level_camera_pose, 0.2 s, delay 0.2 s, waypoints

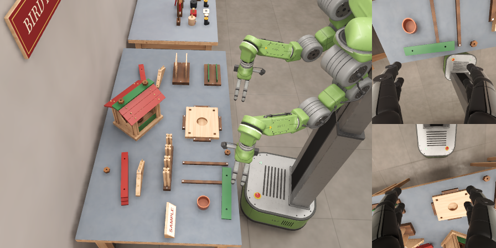R 288 1048 1068, 0 100 0, -23 0 -97, 126, tips 18 -74 147, 18 74 147, -18 74 147, -18 -74 147. L 232 1048 622, 0 100 0, 23 0 97, 126, tips 18 74 147, 18 -74 147, -18 -74 147, -18 74 147. Base. Camera 1254, 1 78 62, 100 -1 0
R572762517500600500477500403126t500500500i500500500m500500500r500500500 L558762406500600500523500597126t500500500i500500500m500500500r500500500 B500500500

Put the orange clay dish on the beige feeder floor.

R572762519500600500477500403113t500512500i500489500m500489500r500511500 L557763404500600500528500596113t500488500i500512500m500512500r500488500
